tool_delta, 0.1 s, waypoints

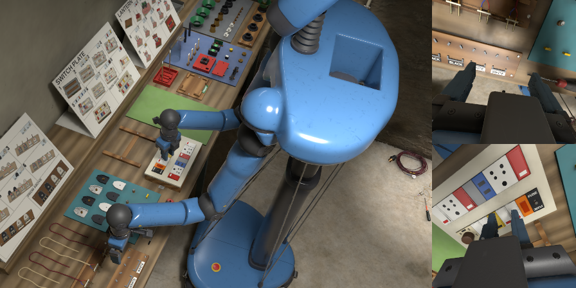R -35 1415 1021, -1 100 0, -66 -1 -76, 26. L -158 1382 598, 0 100 0, 28 0 96, 94. Base. Camera 1508, 9 79 61, 99 -11 0

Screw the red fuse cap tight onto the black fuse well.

R492412500501500513500 L500500499500500500500 B500500500
